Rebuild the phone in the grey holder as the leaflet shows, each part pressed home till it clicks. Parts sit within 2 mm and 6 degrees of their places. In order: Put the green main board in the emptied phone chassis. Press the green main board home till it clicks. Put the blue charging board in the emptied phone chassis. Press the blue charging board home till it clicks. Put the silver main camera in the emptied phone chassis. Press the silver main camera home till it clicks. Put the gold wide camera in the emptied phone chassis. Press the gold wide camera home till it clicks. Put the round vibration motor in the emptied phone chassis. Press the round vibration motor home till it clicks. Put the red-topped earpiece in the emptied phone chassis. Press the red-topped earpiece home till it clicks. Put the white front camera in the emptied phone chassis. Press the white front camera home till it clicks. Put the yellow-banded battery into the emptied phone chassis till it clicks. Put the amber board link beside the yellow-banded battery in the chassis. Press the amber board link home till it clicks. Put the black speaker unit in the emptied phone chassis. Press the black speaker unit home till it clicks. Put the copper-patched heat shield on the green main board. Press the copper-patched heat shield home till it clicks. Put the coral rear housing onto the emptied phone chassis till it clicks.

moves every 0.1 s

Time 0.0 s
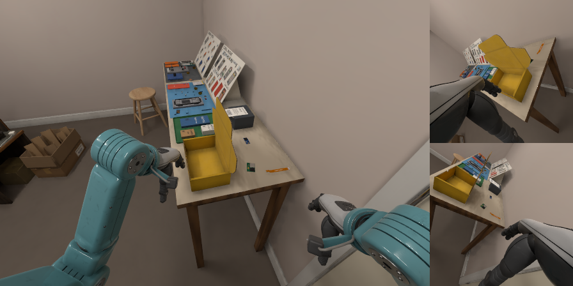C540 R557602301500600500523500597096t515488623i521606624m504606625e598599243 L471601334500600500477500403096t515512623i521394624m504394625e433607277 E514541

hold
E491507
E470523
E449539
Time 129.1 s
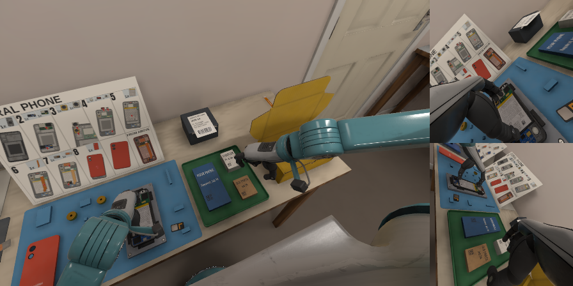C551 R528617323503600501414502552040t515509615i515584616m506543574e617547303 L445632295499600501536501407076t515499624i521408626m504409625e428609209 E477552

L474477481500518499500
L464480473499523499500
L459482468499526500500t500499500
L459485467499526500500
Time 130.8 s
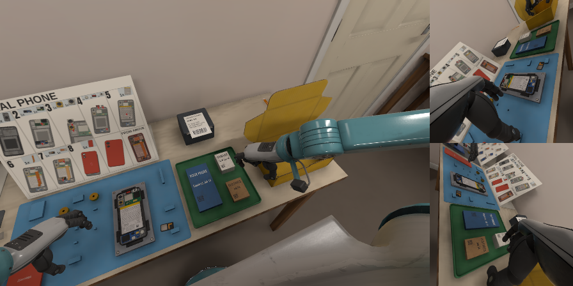C551 R528617323503600501414502552040t515509615i515584616m506543574e617547303 L419620274500600500481500402075t515498624i521408626m504409625e388575183 E477552

B487444530
B486439533
B485436534
B485436535
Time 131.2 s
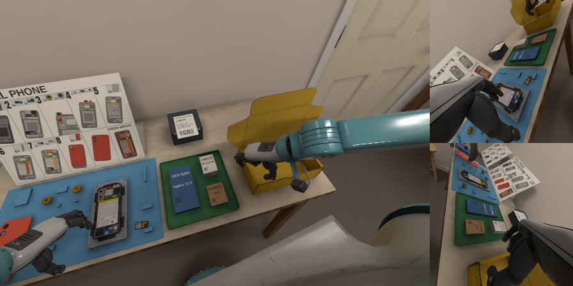C551 R528617323503600501414502552040t515509615i515584616m506543574e617547303 L419619274500600500481500402075t515498624i521408626m504409625e388575183 E477552

B486437534
B486440532
B487446529
B489453526
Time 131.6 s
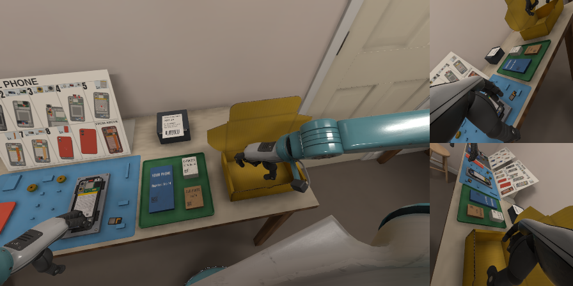C551 R528617323503600501414502552040t515509615i515584616m506543574e616547303 L418619274500600500481500402075t515498624i521408626m504409625e387575183 E477552

L498501500500501500500 B491461522
B493470516
B495481510
B498492505
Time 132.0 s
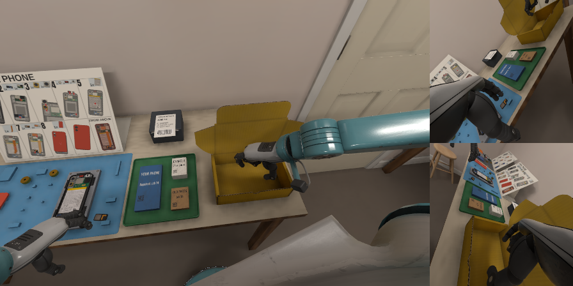C551 R527617323502600501414502552040t515509615i515584616m506543574e616547303 L418619274499600500480500402075t515498624i521408626m504409625e387575183 E477552

B497495504
B493489507
B487478513
B481467519
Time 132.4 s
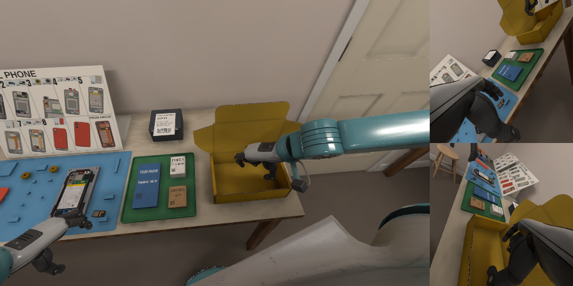C551 R528617323503600501414502552040t515509615i515584616m506543574e618547303 L419620274500600500480500402075t515498624i521408626m504409625e388575183 E477552

B476459524
B473452528
B471447532
B469444534
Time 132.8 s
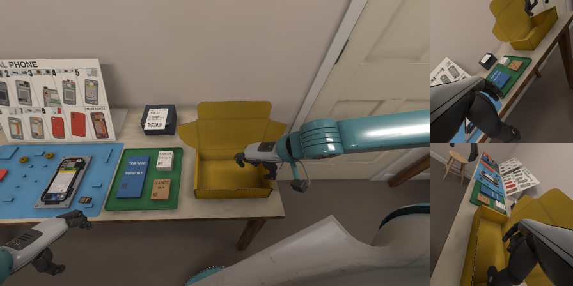C551 R528617323503600501414502552040t515509615i515584616m506543574e617547303 L419620274500600500480500402075t515498624i521408626m504409625e388575183 E477552

B468443534
B468443534
L500500500 B469445534
B471448532
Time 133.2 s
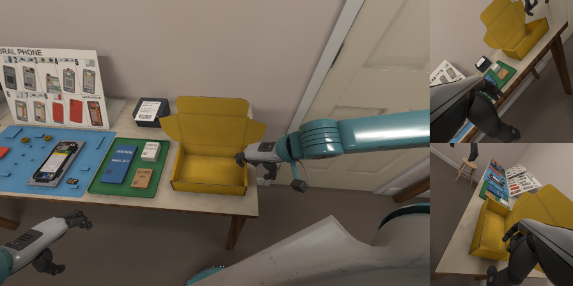C551 R528617323503600501414502552040t515509615i515584616m506543574e617547303 L418620274500600500480500402075t515498624i521408626m504409625e387575183 E477552

B474453528
B478460523
B482469519
B487478514
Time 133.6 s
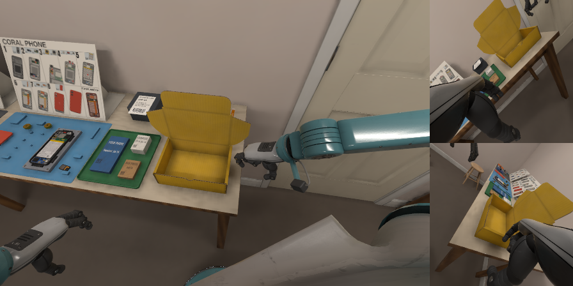C551 R528617323503600501414502551040t515509615i515584616m506543574e616547303 L418619274499600500480500402075t515498624i521408626m504409625e387575183 E477552

B493488508
B498494504
B499491505
B499480511
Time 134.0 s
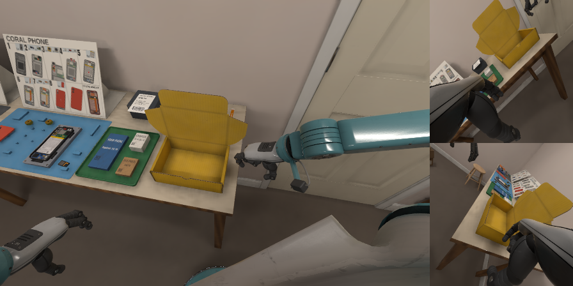C551 R528617323503600501414502552040t515509615i515584616m506543574e618547303 L419620274500600500480500402075t515498624i521408626m504409625e388575183 E477552

B498466518
B498454524
B498446529
B498440532
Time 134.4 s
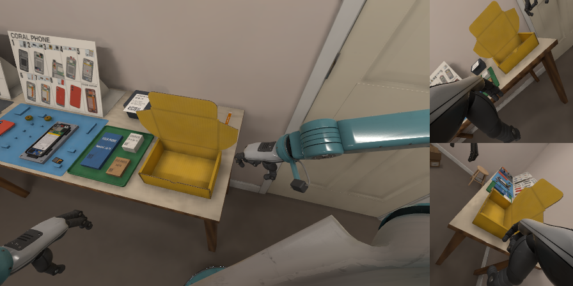C551 R528617323503600501414502552040t515509615i515584616m506543574e617547303 L419620274500600500480500402075t515498624i521408626m504409625e387575183 E477552

B497437534
B497437534
B498439534
B498443531
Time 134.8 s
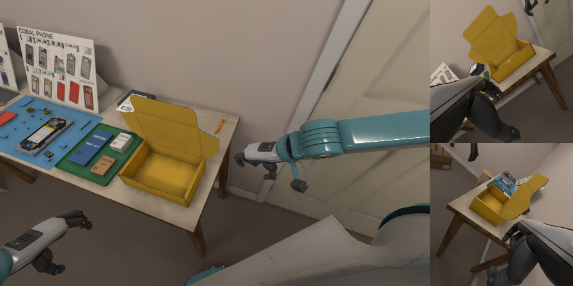C551 R528617323503600501414502552040t515509615i515584616m506543574e616547303 L418619274500600500480500402075t515498624i521408626m504409625e387575183 E477552

B498450527
B498459522
B499470517
B499482510
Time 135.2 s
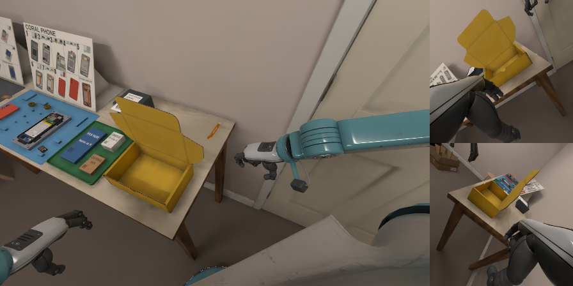C551 R527617323502600501414502551040t515509615i515584616m506543574e616547303 L418619274499600500480500402075t515498624i521408626m504409625e387575183 E477552

hold
hold
hold
hold
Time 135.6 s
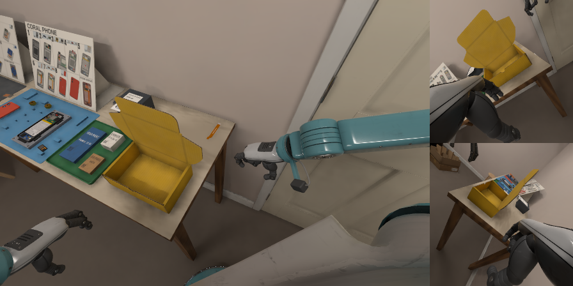C551 R528617323503600501414502552040t515509615i515584616m506543574e617547303 L419620274500600500480500402075t515498624i521408626m504409625e388575183 E477552

hold
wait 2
L500500500
hold
hold
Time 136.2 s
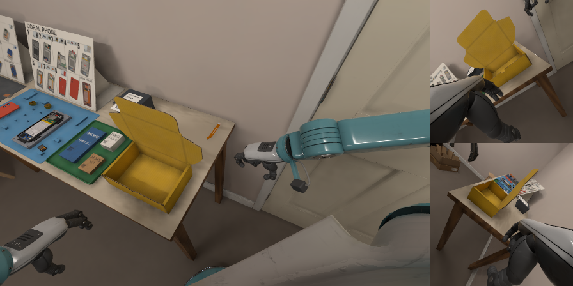C551 R528617323503600501414502552040t515509615i515584616m506543574e617547303 L418620274500600500480500402075t515498624i521408626m504409625e387575183 E477552

R496502508t500501498i500499498
R492503518t501507491i501493491
R488505529500499501500t501512491i501488491
R484507536t501511493i501489494
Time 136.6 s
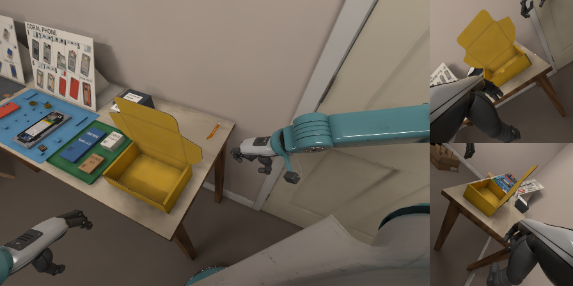C551 R525619330502600501414502551029t516516609i516577609m506543574e614549306 L419620274500600500480500402075t515498624i521408626m504409625e387575183 E477552

R481509542501499501500t501509498i501490499
R479509547501499501500t501510499i501490500
R478509550501498502500t501508500i501495500
R478510550i501495500
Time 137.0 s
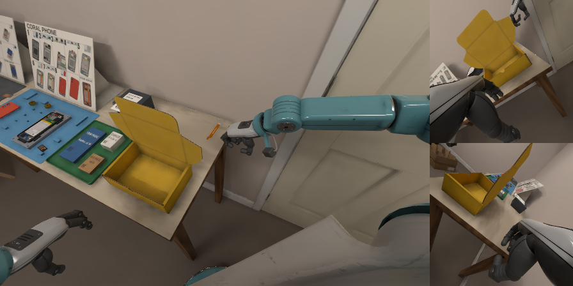C551 R516622348501600501413500549012t517528606i517566608m506543574e603555315 L419620274500600500480500402075t515498624i521408626m504409625e387575183 E477552

R478510549501499502500t500499500e468507522
R478509549501499502500t500499500
R479510550501498501500t500501500
R479512549501498501500t500499500
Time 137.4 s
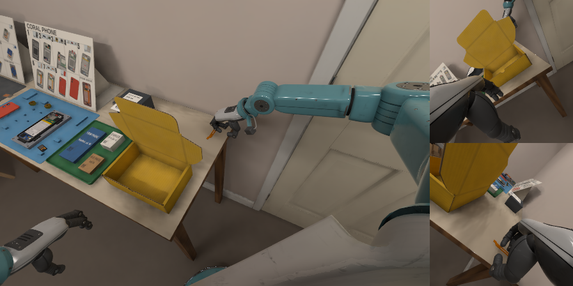C551 R506627369499600501412498547010t517529606i518563608m506543574e588558324 L419620274500600500480500402075t515498624i521408626m504409625e387575183 E477552

R480514546t500501499i500497499m500500499
R482515541501499501500t500502500i499500500m500500501
R488517528
R494517514501500501500i500501500
